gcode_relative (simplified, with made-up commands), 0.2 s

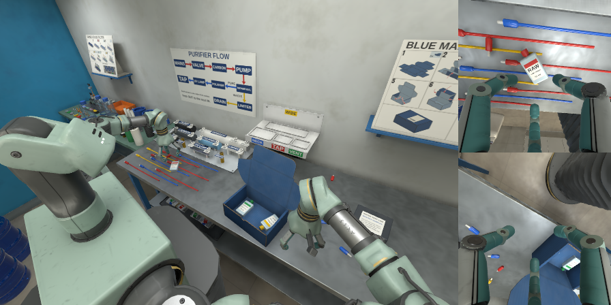R 442 -209 140, 0 8 -100, -18 98 8, 74, tips 0 -46 147, 39 22 147, -39 22 147. L 448 590 99, 1 1 -100, 71 -70 0, 65, tips 0 42 146, 35 -20 146, -35 -20 146. Base. Camera 58 -346 784, 54 60 -59, 70 -71 -8

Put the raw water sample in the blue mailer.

T1 G91 G1 X0.0 Y0.0 Z0.0 A0.0 B0.0 C0.0 S74.1
T2 G91 G1 X-0.4 Y1.9 Z-18.3 A0.8 B-0.6 C-0.4 S69.7
T2 M100 (thumb) 0.0 1.8 0.0
T2 M100 (index) 4.2 -2.7 0.4
T2 M100 (middle) -3.8 -2.7 0.4
